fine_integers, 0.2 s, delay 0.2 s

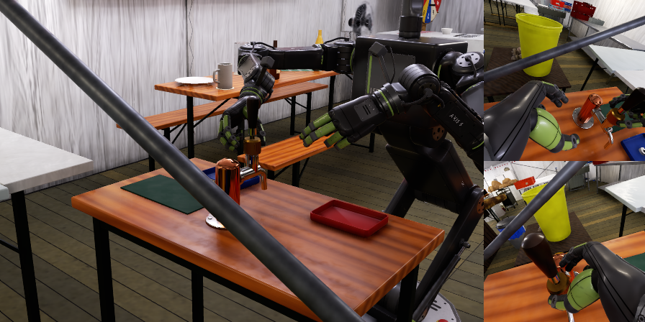R 650 22 970, 20 74 -64, 96 -26 0, 51, tips 17 10 125, 24 76 126, 6 76 125, -10 40 66, -21 39 59. L 611 209 1024, 10 -76 -64, -99 -13 0, 59, tips 15 -10 124, 24 -84 125, 6 -84 125, -10 -41 66, -21 -39 59. Camera 1395 938 1315, -59 -74 -31, -78 62 1
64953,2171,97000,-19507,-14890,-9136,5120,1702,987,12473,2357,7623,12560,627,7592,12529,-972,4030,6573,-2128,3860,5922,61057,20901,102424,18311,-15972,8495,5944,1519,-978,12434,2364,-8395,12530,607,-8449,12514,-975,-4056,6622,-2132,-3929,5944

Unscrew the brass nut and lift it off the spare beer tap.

63156,-226,96991,-19563,-14863,-9142,4287,1490,1766,12472,2354,7643,12560,621,7603,12525,-980,4058,6508,-2107,3858,5920,61103,20452,102496,18311,-16002,8471,5943,1532,-947,12434,2361,-8415,12530,679,-8390,12514,-977,-4057,6637,-2124,-3888,6020
